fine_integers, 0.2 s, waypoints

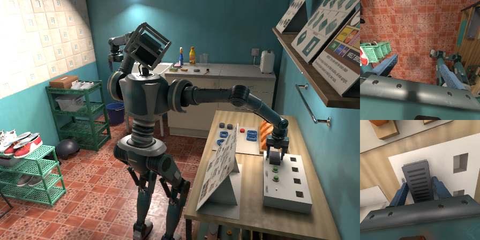R 199 -710 80, 1 1 -100, 21 -98 0, 62. L 314 475 412, 0 0 -100, 0 -100 0, 110. Base. Camera -1070 -838 870, 79 45 -43, 49 -87 -3
19889,-71017,7975,-31191,-3338,-219,6217,31393,47479,41158,-31398,28,-1,11000,0,0,0

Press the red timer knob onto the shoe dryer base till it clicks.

19834,-71055,8725,-31181,-3341,-228,6817,31389,47465,41147,-31397,27,1,11000,-18,-6,-2
